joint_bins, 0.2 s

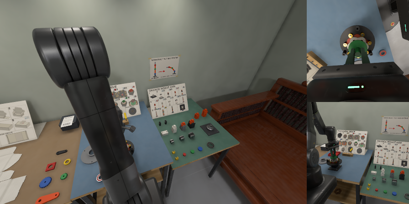R joints -13 24 119 0 38 -52, 374 9 137, 0 1 -100, -91 42 0, 19. Torso joints 482. Base. Camera -87 -29 740, 77 -27 -58, -33 -94 0

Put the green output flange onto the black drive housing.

126 131 128 126 127 132 1 128 128 128 128
